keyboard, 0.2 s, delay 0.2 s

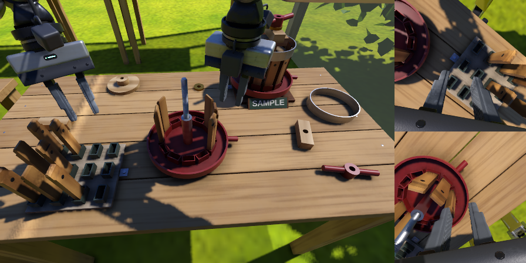R 74 259 323, 1 100 -1, 90 -1 -44, 25. L -233 260 281, 18 94 -30, -87 1 -49, 32. Base. Head -3 49. Camera 466, 0 76 65, 100 0 0

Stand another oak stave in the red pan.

R> d36 r24 w10 j1 L> a23 f8 w7 i4 e6 j2
